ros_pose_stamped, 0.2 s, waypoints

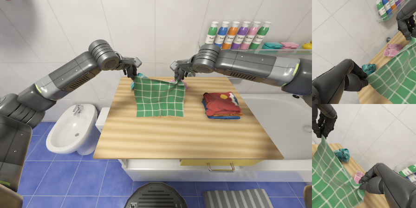R 587 -112 1025, 19 5 -98, 94 27 20, 0, tips 14 40 126, 23 52 126, 3 52 127, -12 47 122, -27 49 110. L 591 115 1034, 19 -5 -98, -95 25 -20, 0, tips 13 -41 125, 22 -51 126, 4 -47 125, -13 -47 122, -28 -49 109. Base. Head 0 45. Camera 98 0 1373, 67 0 -74, 0 -100 0
right_pose: {position: {x: 0.5871, y: -0.1116, z: 1.0246}, orientation: {x: 0.601, y: 0.793, z: 0.079, w: 0.062}}
right_gripper: {position: 0.0000}
right_thumb: {thumb_x: 0.0142, thumb_y: 0.0401, thumb_z: 0.1261}
right_index: {index_x: 0.0231, index_y: 0.0517, index_z: 0.1261}
right_middle: {middle_x: 0.0035, middle_y: 0.0517, middle_z: 0.1265}
right_ring: {ring_x: -0.0123, ring_y: 0.0467, ring_z: 0.1218}
right_little: {little_x: -0.0272, little_y: 0.0488, little_z: 0.1096}
left_pose: {position: {x: 0.5913, y: 0.1148, z: 1.0345}, orientation: {x: -0.606, y: 0.789, z: -0.080, w: 0.060}}
left_gripper: {position: 0.0000}
left_thumb: {thumb_x: 0.0134, thumb_y: -0.0410, thumb_z: 0.1249}
left_index: {index_x: 0.0222, index_y: -0.0510, index_z: 0.1259}
left_middle: {middle_x: 0.0041, middle_y: -0.0474, middle_z: 0.1249}
left_ring: {ring_x: -0.0125, ring_y: -0.0468, ring_z: 0.1217}
left_little: {little_x: -0.0278, little_y: -0.0490, little_z: 0.1095}
base: {forward: 0.0000, left: 0.0000, turn_left: 0.000}
head: {pan: 0.002, tilt: 0.784}

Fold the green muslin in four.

right_pose: {position: {x: 0.6042, y: -0.1112, z: 1.0121}, orientation: {x: 0.601, y: 0.793, z: 0.076, w: 0.056}}
right_thumb: {thumb_x: 0.0164, thumb_y: 0.0585, thumb_z: 0.1201}
right_index: {index_x: 0.0204, index_y: 0.0401, index_z: 0.1221}
right_middle: {middle_x: 0.0042, middle_y: 0.0461, middle_z: 0.1239}
right_ring: {ring_x: -0.0121, ring_y: 0.0472, ring_z: 0.1218}
right_little: {little_x: -0.0271, little_y: 0.0488, little_z: 0.1096}
left_pose: {position: {x: 0.6083, y: 0.1147, z: 1.0216}, orientation: {x: -0.606, y: 0.790, z: -0.075, w: 0.056}}
left_thumb: {thumb_x: 0.0159, thumb_y: -0.0520, thumb_z: 0.1217}
left_index: {index_x: 0.0207, index_y: -0.0430, index_z: 0.1231}
left_middle: {middle_x: 0.0038, middle_y: -0.0467, middle_z: 0.1245}
left_ring: {ring_x: -0.0125, ring_y: -0.0470, ring_z: 0.1216}
left_little: {little_x: -0.0277, little_y: -0.0498, little_z: 0.1094}
